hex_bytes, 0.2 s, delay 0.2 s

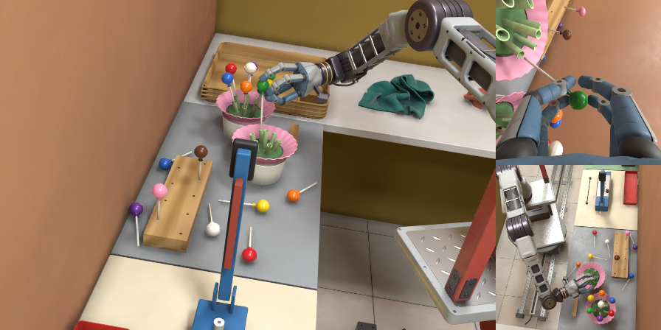R 127 674 1349, -89 16 -44, 1 -93 -36, 2, tips 18 -11 144, 18 8 142, -18 21 147, -18 -21 146. Base. Camera 896, 6 56 83, 99 -11 0

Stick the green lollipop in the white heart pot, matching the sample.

81A7D7814800800800FB0800800800800800800800800800800800800800800800
